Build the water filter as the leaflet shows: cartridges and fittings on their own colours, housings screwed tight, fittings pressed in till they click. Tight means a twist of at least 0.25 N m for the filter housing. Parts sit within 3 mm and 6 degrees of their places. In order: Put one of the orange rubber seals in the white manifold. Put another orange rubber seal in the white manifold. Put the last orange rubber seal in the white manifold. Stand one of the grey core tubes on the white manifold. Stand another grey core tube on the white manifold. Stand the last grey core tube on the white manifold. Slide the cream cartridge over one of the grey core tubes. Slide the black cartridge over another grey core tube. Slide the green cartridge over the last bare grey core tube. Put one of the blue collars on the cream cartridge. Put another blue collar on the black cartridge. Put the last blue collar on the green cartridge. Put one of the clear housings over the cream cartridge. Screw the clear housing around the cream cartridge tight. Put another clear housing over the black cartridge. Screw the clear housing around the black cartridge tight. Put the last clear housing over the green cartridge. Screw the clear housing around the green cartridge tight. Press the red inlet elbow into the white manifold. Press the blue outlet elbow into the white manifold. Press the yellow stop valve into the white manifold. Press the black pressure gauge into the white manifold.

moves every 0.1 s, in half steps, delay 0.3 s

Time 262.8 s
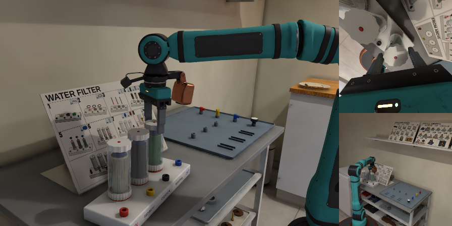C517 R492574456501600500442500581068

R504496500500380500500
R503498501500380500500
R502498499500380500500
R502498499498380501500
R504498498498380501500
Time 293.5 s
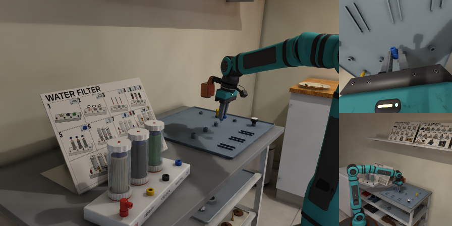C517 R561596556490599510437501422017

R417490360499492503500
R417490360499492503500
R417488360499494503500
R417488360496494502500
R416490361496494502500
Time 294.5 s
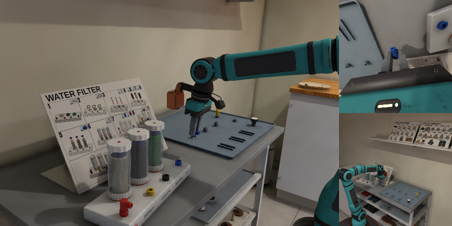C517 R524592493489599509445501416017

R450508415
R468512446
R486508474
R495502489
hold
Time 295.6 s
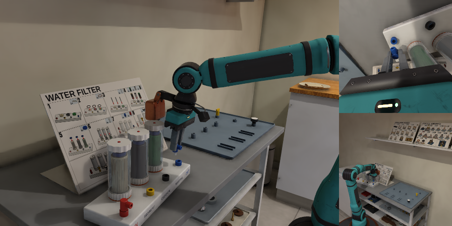C517 R508594465487599507447499415017

R515514491500498500500
R509514496
R504514498
R502514499
R502518499
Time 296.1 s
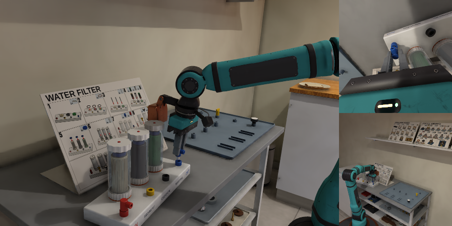C517 R511597463488599508448500415017

R502522499
R500526500
R499522498
R499512498
hold
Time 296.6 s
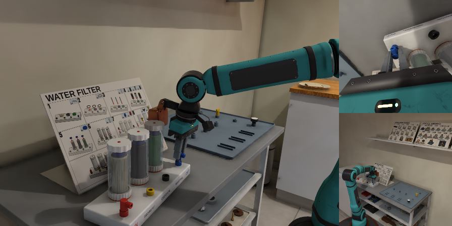C517 R511601463488599508448500415017

hold
R499506498
R499500498
R499496498
R499496498500500500500
hold
hold
R499494498500500500515
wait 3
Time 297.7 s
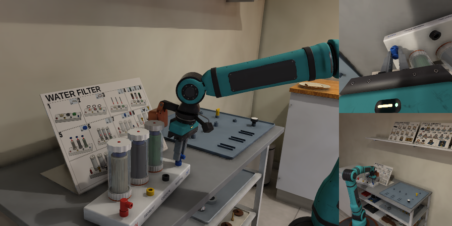C517 R511601463488599508448500415017

R502490499
R502478499
R506460508
R513446527500502500500
R526446561500508500514
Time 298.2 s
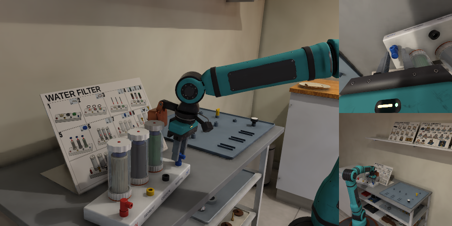C517 R511600463488599507448500415032

R538458597500518500500
R552476626499534498500
R557488641498550496500
R562496648496568495500
R562500648495582494500
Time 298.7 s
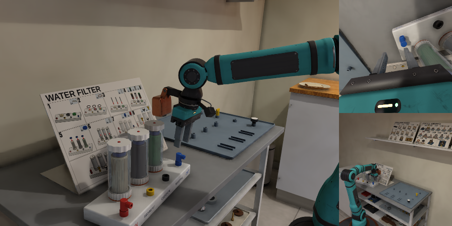C517 R515591473489599508444500417046

R561502646495594494500
R559504642495602494500
R559506638494608496500
R557506632493610499500
R552506626493610499500
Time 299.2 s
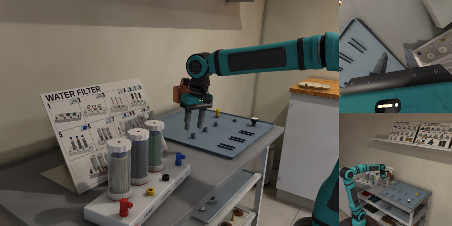C517 R527590506496600507410499457046

R550504622494610501500
R547504621495610503500
R547504621494610505500
R546504624494610505500
R548506628494610507500
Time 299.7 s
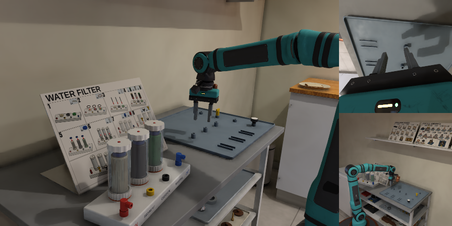C517 R539591536500600501409500541046

R550506631496610506500
R552504637499610507500
R553504643502604508500
R555506647503596507500
R556508648503586505500
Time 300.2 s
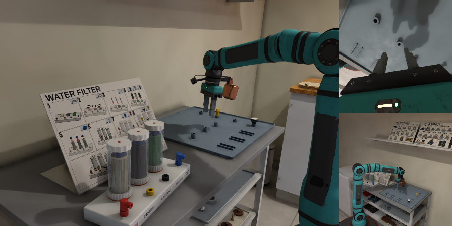C517 R549592564494600497472501596046

R556510648503574505500
R553512643503556503500
R549514629503538503500
R538516601503522501500
R527516569
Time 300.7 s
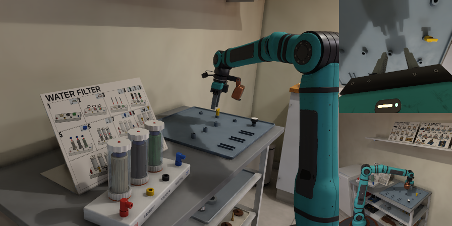C517 R561594598489599504544501590046

R514512535
R506506513
hold
R500498500502500499500
hold
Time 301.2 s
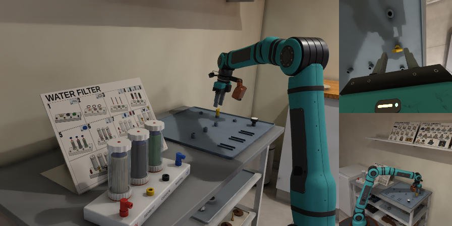C517 R569598620489599507560501580046

hold
hold
R501504497
R501512497
R501524497
R501530497
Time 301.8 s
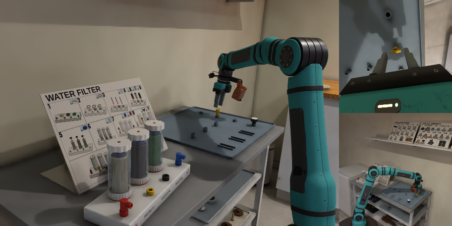C517 R569599621489599508560500580046

R501528497
R501518497
hold
hold
R501498497
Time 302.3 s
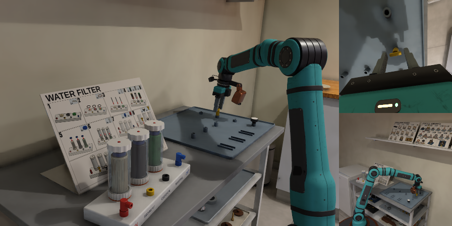C517 R569604621489599508560500580046

R501498497500500500476
hold
hold
hold
R499492498
R499484498
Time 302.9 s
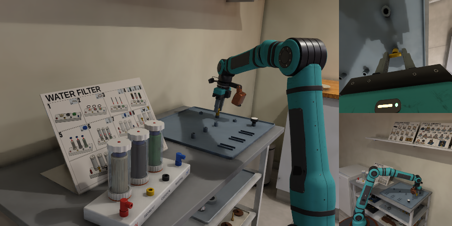C517 R570606621489599508560500580031

R501470497
R501456497
R501450497
R499456498
R499470498
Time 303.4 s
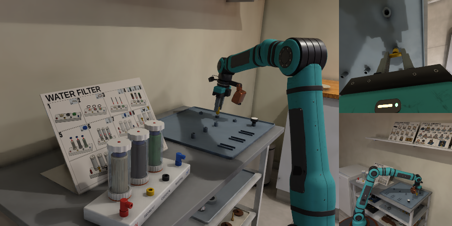C517 R569603620489599508560500580031

hold
R501492497
hold
hold
hold
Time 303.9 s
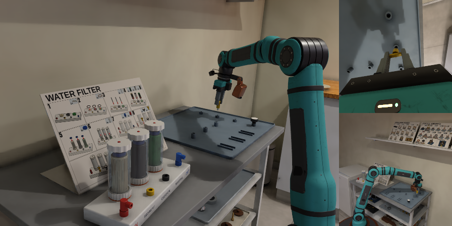C517 R569596621489599508560500580031

R498486490
R493474479
R483460448500494500500
R470454417500486500500
R458454385500468500500
R449458365500450500500
R446466355500430500500
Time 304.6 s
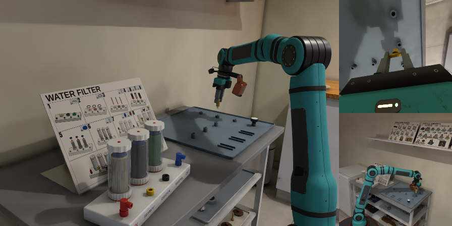C517 R568591615489599507558500581031

R445470353498414501500
R449476356498402501500
R451480366498396501500
R455482373498392501500
R459482382498390501500
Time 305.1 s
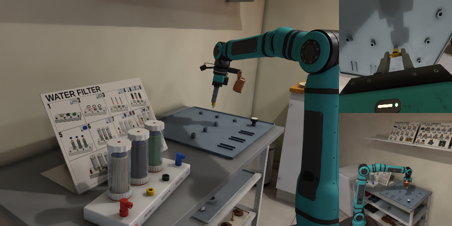C517 R556583585487599502513500599031

R462482390498390501500
R465484395498392501500
R466484399498392501500
R468484402498392501500
R471484408500390500500
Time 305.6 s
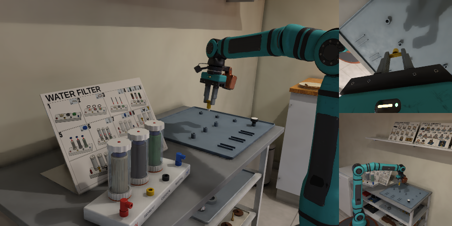C517 R547580558490599491434500575031

R471486410500392500500
R472486411498392501500
R473486413498392501500
R473488418498392501500
R473488418498392501500
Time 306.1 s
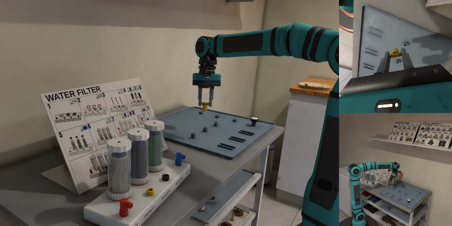C517 R540577536501599487400501499031

R471488419498394501500
R472486420498394501500
R472486420498394501500
R472486420498392501500
R470486421498392501500
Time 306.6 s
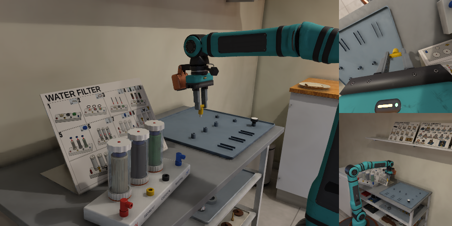C517 R533575517511599492436501423031

R469486419499392503500
R467488420498392501500
R467486418498392501500
R466486417498394501500
R465486415498394501500
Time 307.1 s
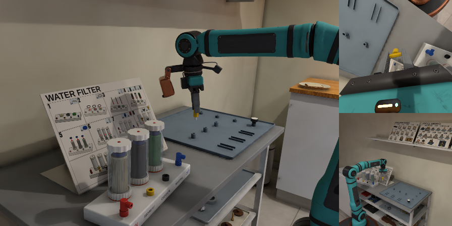C517 R527572499514599503516500401031

R464486413498392501500
R462486409498392501500
R461486406498392501500
R458486400498394501500
R456484395498392501500
